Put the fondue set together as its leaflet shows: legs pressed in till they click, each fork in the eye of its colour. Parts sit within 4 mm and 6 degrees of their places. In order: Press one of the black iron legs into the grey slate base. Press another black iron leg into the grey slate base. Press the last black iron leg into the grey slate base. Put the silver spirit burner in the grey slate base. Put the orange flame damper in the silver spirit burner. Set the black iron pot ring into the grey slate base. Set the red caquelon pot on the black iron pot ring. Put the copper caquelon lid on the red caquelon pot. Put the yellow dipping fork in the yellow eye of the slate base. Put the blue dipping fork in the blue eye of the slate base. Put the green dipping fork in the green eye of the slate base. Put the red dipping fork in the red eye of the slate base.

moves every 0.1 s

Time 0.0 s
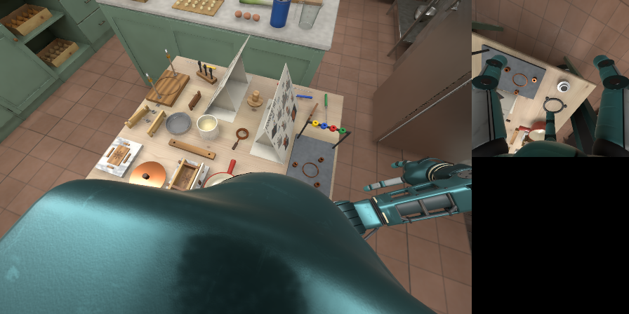C565 R631645287503600501456503410148t500416653i573542653m427542653e564618259 E525565

hold
E509490
E531465
E557436
E575416
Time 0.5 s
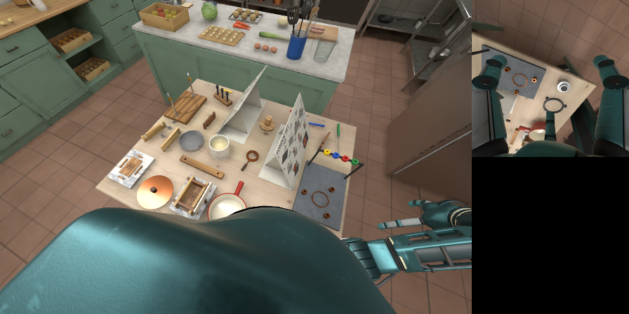C556 R637647266503600501444503417148t500416653i573542653m427542653e567621246 E533556

E574417
E554439
hold
hold
hold
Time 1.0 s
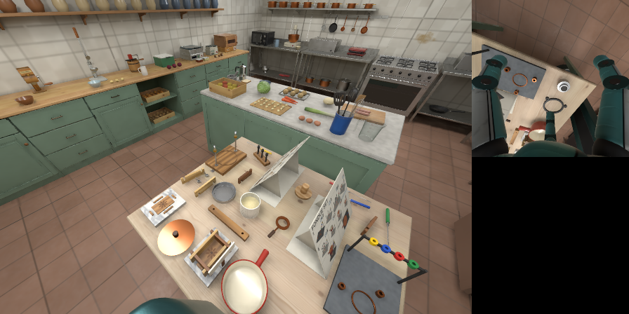C541 R641652229504600500426503433148t500416653i573542653m427542653e568626227 E546541

hold
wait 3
B499500497
B496500489
B493500479
B490500469
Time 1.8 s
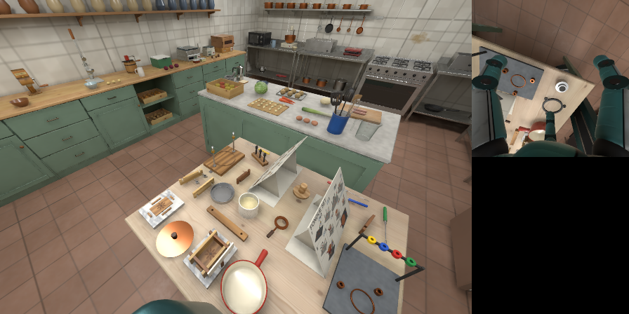C541 R641653229503600500426502433148t500416653i573542653m427542653e568626226 E546541

R499499497 B487500460
B484501452
B482501444
B479501438
R499500499 B477501432
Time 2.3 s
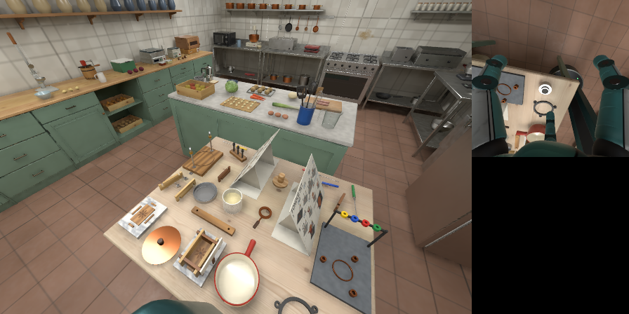C541 R641653229503600500426502433148t500416653i573542653m427542653e568626226 E546541

B476502426
B474502421
B473502419
B472502418
R499499500 B472502416
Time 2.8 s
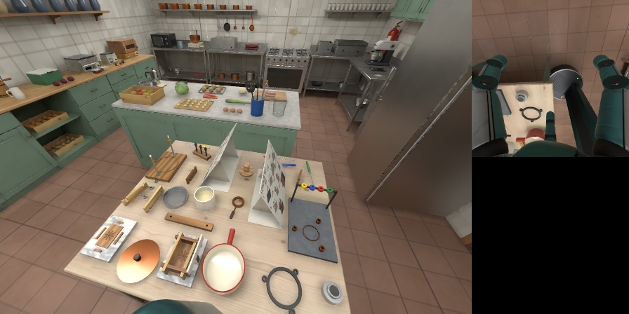C541 R641653229503600500426503433148t500416653i573542653m427542653e568626227 E546541

B472502416
B472502417
B473502420
B474502422
B476502426
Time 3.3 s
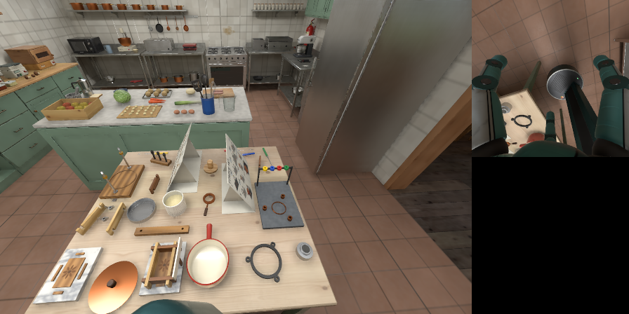C541 R641653229503600500426503433148t500416653i573542653m427542653e568626227 E546541

B478502433
B480502440
R500500502 B482501447
B484501455
R500500502 B487501463
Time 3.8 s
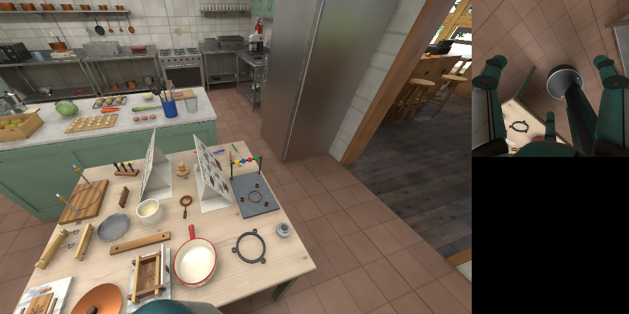C541 R641652229504600500426503433148t500416653i573542653m427542653e569626227 E546541

B490501470
B494501480
R501501502 B497501490
R501501503 B497501496
B493501496
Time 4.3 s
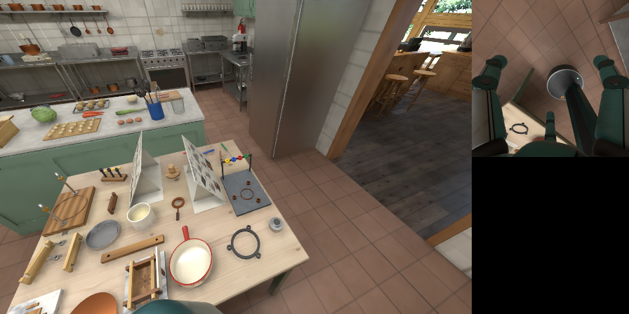C541 R641653229504600500426503433148t500416653i573542653m427542653e568626227 E546541

B486501494
B478501491
B470501489
B464501487
B458501484
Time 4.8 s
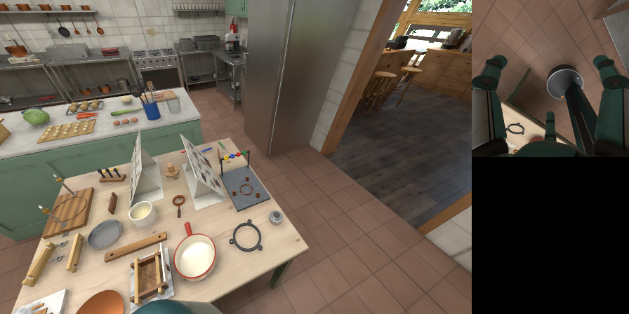C541 R641653229503600500426502433148t500416653i573542653m427542653e568626227 E546541

R499499500 B452501480
B446501477
R499499498 B441502474
B437502471
B433502471
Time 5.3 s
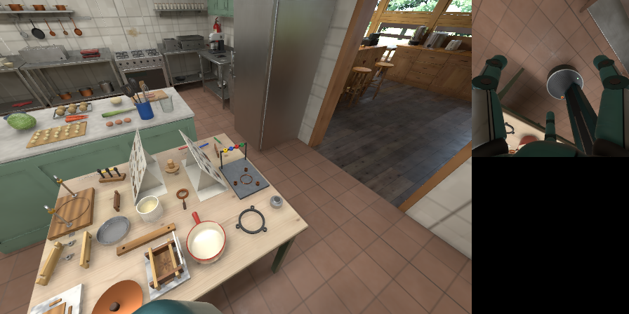C541 R641653229503600500426502433148t500416653i573542653m427542653e568626226 E546541

B430502470
B428502468
B426502466
B425502466
B426502466
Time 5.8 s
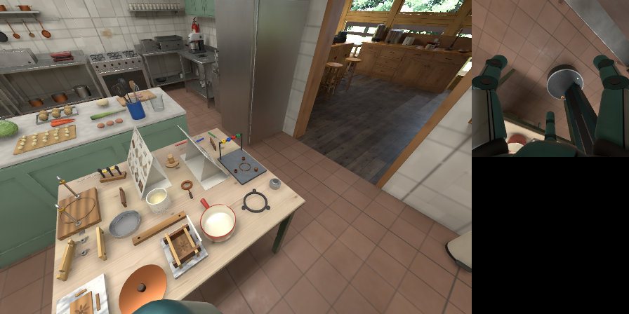C541 R641653229503600500426503433148t500416653i573542653m427542653e568626227 E546541

B426502466
B428502466
B430502467
B433502468
B437502470
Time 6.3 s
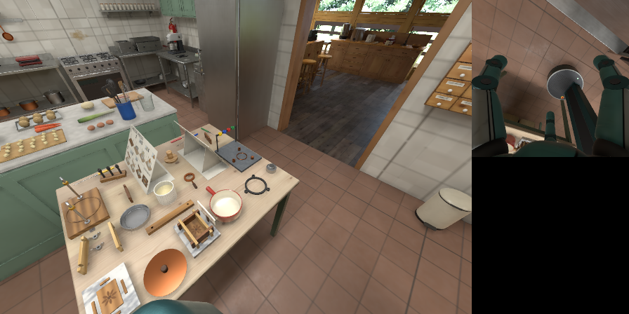C541 R641652229504600500426503433148t500416653i573542653m427542653e569626227 E546541

B441502472
B447501475
B452501478
B458501480
B464501483
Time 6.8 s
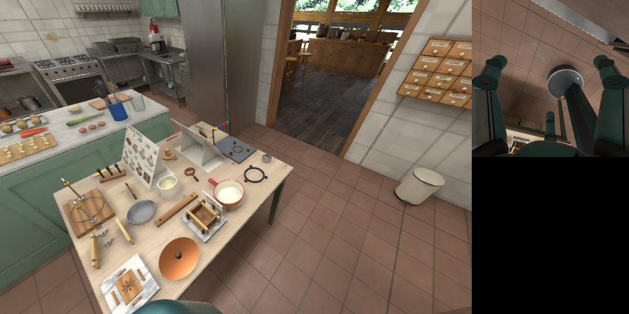C541 R641652229504600500426503433148t500416653i573542653m427542653e569626227 E546541

R501500502 B471501488
B478500491
B485500495
B493500496
R501501502
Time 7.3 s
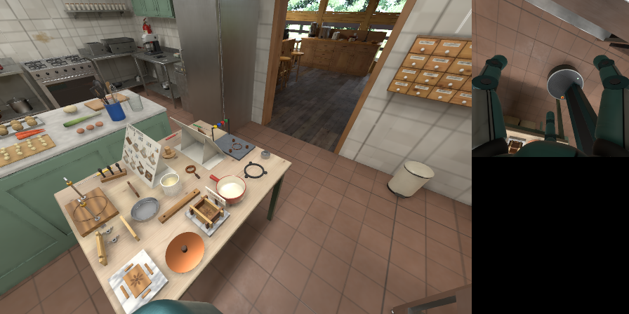C541 R641652229504600500426503433148t500416653i573542653m427542653e569626227 E546541

hold
hold
hold
hold
hold
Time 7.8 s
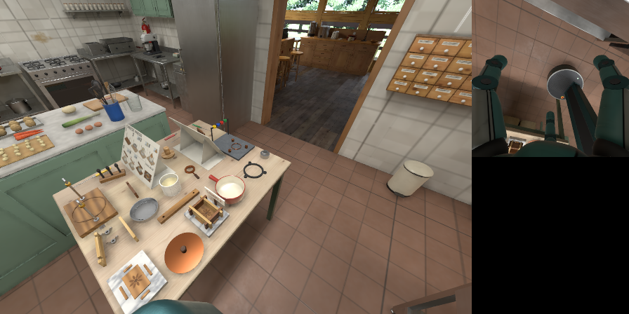C541 R641652229504600500426503433148t500416653i573542653m427542653e568626227 E546541

hold
hold
hold
B498500499
B492500497
